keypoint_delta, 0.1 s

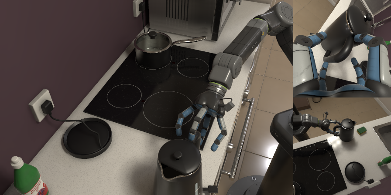R 119 717 558, -44 55 -71, -85 0 53, 96, tips 0 -61 147, 52 0 147, 0 51 147, -78 0 146. Camera 881, -3 69 72, 100 4 0

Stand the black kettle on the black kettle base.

R500501500494499503506499496t500503500i495500500m500495500r502500501
